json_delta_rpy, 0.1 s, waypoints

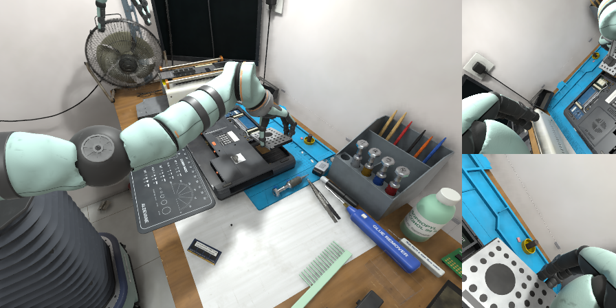R 777 -232 87, 0 -17 -98, 100 -2 0, 65, tips 13 1 105, 17 78 105, 3 78 105. L 523 22 343, 0 0 -100, -100 0 0, 81, tips 13 10 103, 18 -89 104, 3 -90 105. Camera 449 -592 477, 35 64 -68, 87 -49 -2

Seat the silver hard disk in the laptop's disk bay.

{"right": {"position": {"x": -2.8, "y": -0.9, "z": 0.0}, "rotation": {"roll": 0.4, "pitch": 0.4, "yaw": 0.6}, "grip": 0.62, "thumb": {"thumb_x": 1.1, "thumb_y": 28.9, "thumb_z": -2.5}, "index": {"index_x": -0.4, "index_y": -19.6, "index_z": -1.0}, "middle": {"middle_x": 0.3, "middle_y": -11.4, "middle_z": -0.9}}, "left": {"position": {"x": 0.3, "y": -0.4, "z": -0.1}, "rotation": {"roll": 0.0, "pitch": -0.1, "yaw": 0.0}}}
